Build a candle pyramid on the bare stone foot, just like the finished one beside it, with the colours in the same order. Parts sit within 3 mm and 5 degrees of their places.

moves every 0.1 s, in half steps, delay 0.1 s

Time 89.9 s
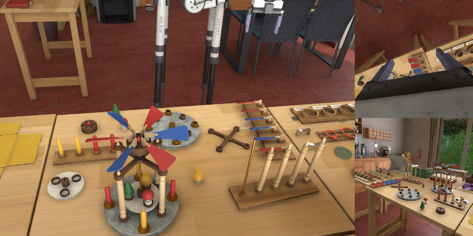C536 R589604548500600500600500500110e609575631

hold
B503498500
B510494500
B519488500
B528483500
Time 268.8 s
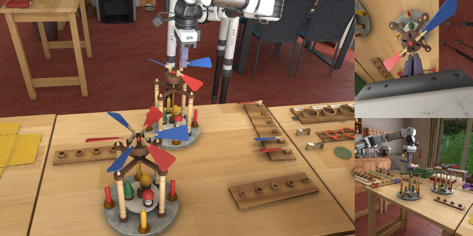C536 R506608468501600501481499598003e581569514

hold
hold
hold
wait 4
R500504500
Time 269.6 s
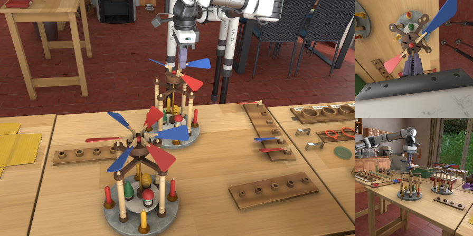C536 R506608468500600500481500598003e581569515

R500506500499500503500
R500506500
R500504500501500502500
R498502501501500502500
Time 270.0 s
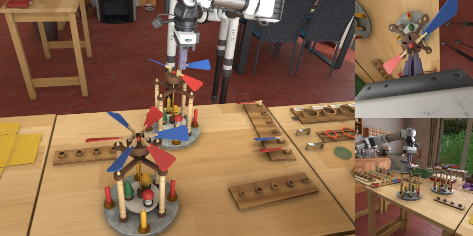C536 R506609468499600501481499598003e582570515

hold
hold
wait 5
R500500500497500499500
hold
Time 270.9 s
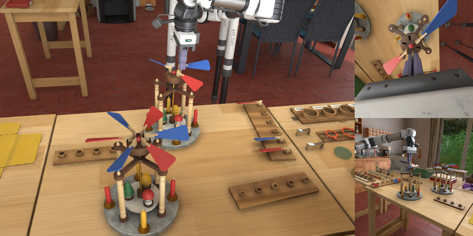C536 R506609468498600500481499598003e582570515

hold
hold
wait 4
R500504500
R500508500
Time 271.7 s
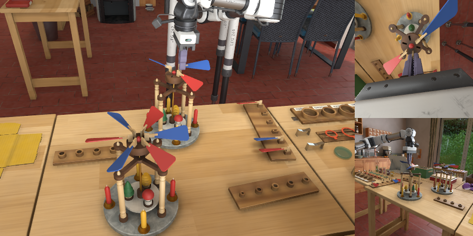C536 R506609468499600499481500598003e582570515

R500510500
R500512500502500499500
R500516500502498496500
R501520497
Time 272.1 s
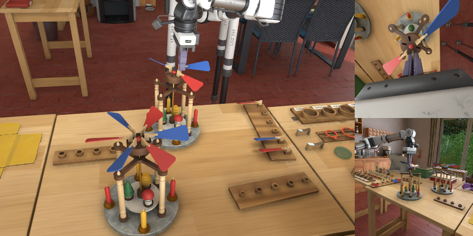C536 R506610468499600500480500598003e582571515

R501502497500500500500
hold
hold
hold
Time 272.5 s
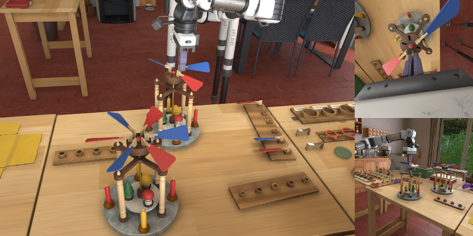C536 R506610468499600500480500598003e582571515

hold
hold
R500494500
R500490500
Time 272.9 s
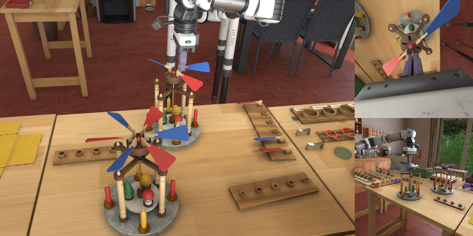C536 R506610468499600500480500598003e582570515

R500492500
hold
hold
hold
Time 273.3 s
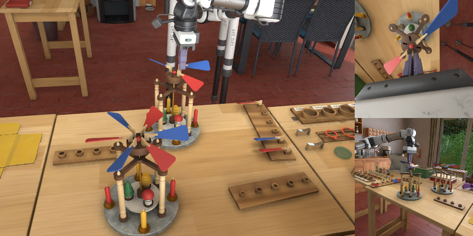C536 R506609468499600500480500598003e582570515

hold
R501502502501498497500
R501502502501496494500
hold
hold
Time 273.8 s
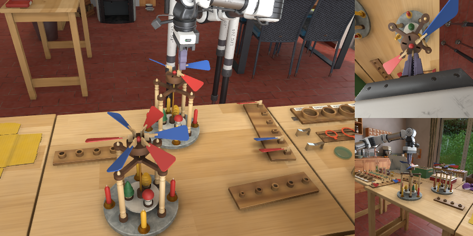C536 R506609468501600500479500598003e581569514

hold
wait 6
R501502502
hold
hold
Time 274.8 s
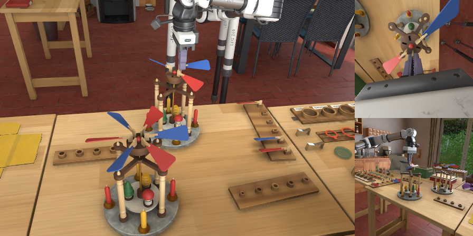C536 R506609468501600500479500598003e581569515

hold
hold
R501500497
hold
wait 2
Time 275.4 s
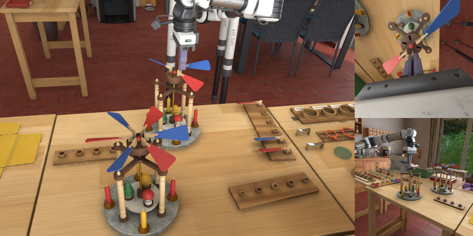C536 R506609468501600500479500598003e581569515

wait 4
R500502500
R500506500
R500510500
R500512500
R500512500
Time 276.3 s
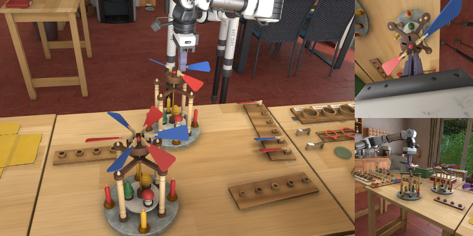C536 R506611468501600500479500598003e581570514

R500510500
R500508500
hold
hold
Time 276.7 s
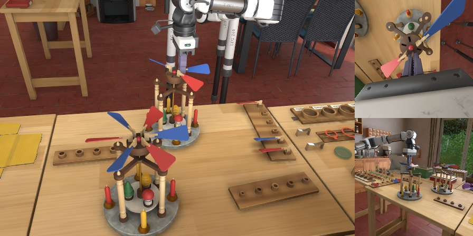C536 R506613468501600500479500598003e581571514

hold
R500500500501500502510
R500500500501500502509
hold
